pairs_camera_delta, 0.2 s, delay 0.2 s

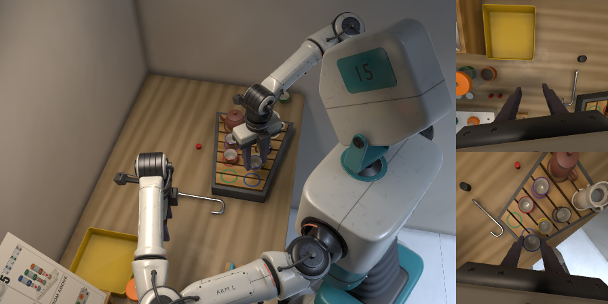R 80 30 1304, 1 62 78, 88 -38 29, 44. L -163 194 1157, 1 63 78, 2 -78 63, 56. Base. Camera 1159, -1 -63 -78

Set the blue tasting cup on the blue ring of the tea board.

R: position x=-5 y=+30 z=+20 rotation rx=-0.6 ry=-0.2 rz=-0.2 grip=-4 | L: position x=+0 y=+0 z=+0 rotation rx=+0.1 ry=+0.1 rz=+0.0 | base forward=+0 left=+0 turn_left=+0.0
